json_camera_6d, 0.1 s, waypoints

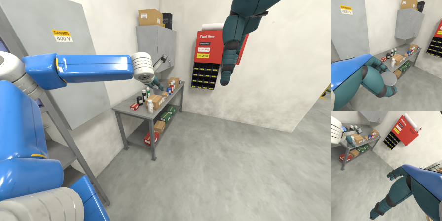R 132 -83 243, -1 86 51, 44 -46 77, 96, tips 15 -12 123, 21 106 124, 4 106 125. L -41 -122 586, 51 38 77, 67 38 -63, 43, tips 14 -17 124, 21 -73 125, 4 -76 125. Base. Head 26 30. Camera 1747, 0 -86 -51
{"right": {"position": [0.132, -0.083, 0.243], "rotation": [-0.899, -0.229, 0.373, 0.438, -0.456, 0.775], "gripper": 0.096, "thumb": [0.015, -0.012, 0.123], "index": [0.021, 0.106, 0.124], "middle": [0.004, 0.106, 0.125]}, "left": {"position": [-0.041, -0.122, 0.586], "rotation": [0.536, -0.842, 0.060, 0.674, 0.384, -0.631], "gripper": 0.043, "thumb": [0.014, -0.017, 0.124], "index": [0.021, -0.073, 0.125], "middle": [0.004, -0.076, 0.125]}, "base": [0.000, 0.000, 0.000], "head": [0.451, 0.518]}

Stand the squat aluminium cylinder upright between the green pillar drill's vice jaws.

{"right": {"position": [0.129, -0.083, 0.240], "rotation": [-0.900, -0.229, 0.372, 0.437, -0.459, 0.774], "gripper": 0.096, "thumb": [0.015, -0.012, 0.123], "index": [0.021, 0.106, 0.124], "middle": [0.004, 0.106, 0.125]}, "left": {"position": [-0.044, -0.122, 0.583], "rotation": [0.535, -0.843, 0.053, 0.670, 0.386, -0.634], "gripper": 0.029, "thumb": [0.016, -0.034, 0.121], "index": [0.020, -0.063, 0.123], "middle": [0.005, -0.069, 0.124]}, "base": [0.007, -0.015, -0.097], "head": [0.451, 0.518]}
